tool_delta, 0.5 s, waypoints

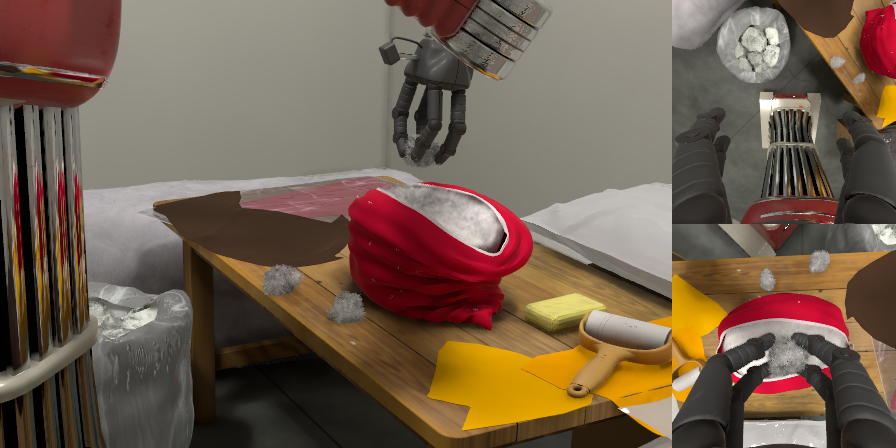R 123 313 1390, -15 98 -8, -45 0 90, 16, tips 18 -16 147, 18 16 147, -18 16 146, -18 -17 147. L -318 78 1374, 0 100 0, 95 0 -30, 126, tips 18 74 147, 18 -74 147, -18 -74 147, -18 74 147. Camera 522, 0 29 96, 100 -2 0

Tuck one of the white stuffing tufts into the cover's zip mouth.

R498499514500500500501t500500500i500500500m500500500r500500500 L500500500
